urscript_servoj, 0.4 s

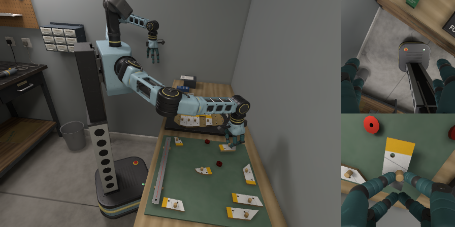R joints 64 77 -68 71 -94 76 91, 482 -567 94, 14 -2 -99, 14 99 0, 9, tips 19 -10 131, 19 15 131, -19 7 131, -19 -7 131. L joints -10 128 32 128 -50 80 -41, 342 227 293, 0 0 -100, 0 -100 0, 112, tips 19 66 131, 19 -66 131, -19 -66 131, -19 66 131. Torso joints 746. Base. Camera -98 -1049 678, 36 76 -54, 91 -40 5
servoj([1.1089, 1.3458, -1.1876, 1.2429, -1.6477, 1.3290, 1.5924]) # right
rq_move(235) # right
set_thumb([0.019, -0.010, 0.131]) # right
set_index([0.019, 0.015, 0.131]) # right
set_middle([-0.019, 0.007, 0.131]) # right
set_ring([-0.019, -0.007, 0.131]) # right
servoj([-0.1742, 2.2352, 0.5543, 2.2408, -0.8664, 1.3967, -0.7143]) # left
rq_move(0) # left
set_thumb([0.019, 0.066, 0.131]) # left
set_index([0.019, -0.066, 0.131]) # left
set_middle([-0.019, -0.066, 0.131]) # left
set_ring([-0.019, 0.066, 0.131]) # left
set_torso([0.746])
set_base([0.000, 0.000, 0.0000])

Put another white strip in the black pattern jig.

servoj([1.2448, 1.2219, -1.2933, 1.3570, -1.6561, 1.3758, 1.4481]) # right
rq_move(255) # right
set_thumb([0.019, -0.006, 0.130]) # right
set_index([0.019, 0.009, 0.129]) # right
set_middle([-0.019, 0.003, 0.129]) # right
set_ring([-0.019, -0.003, 0.129]) # right
servoj([-0.1724, 2.2357, 0.5565, 2.2369, -0.8629, 1.4012, -0.7164]) # left
set_torso([0.744])
